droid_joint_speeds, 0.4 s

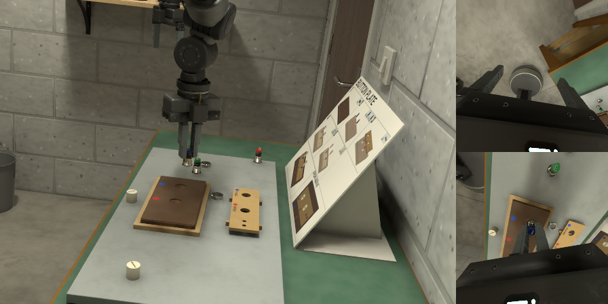R joints 83 72 -123 111 -53 -15 47, 346 -488 109, 0 0 -100, 97 -23 0, 14. L joints 63 -14 5 30 -74 -101 83, 651 54 220, 0 0 -100, 0 -100 0, 110. Torso joints 944. Base. Camera -313 -1330 498, 64 69 -34, 76 -64 11

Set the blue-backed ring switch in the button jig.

[-0.20, 0.00, -0.04, -0.10, 0.25, -0.06, -0.33, 0.92, 0.00, 0.00, 0.01, 0.00, -0.01, -0.01, 0.01, 0.00, 0.001, 0.000, 0.000, 0.000]
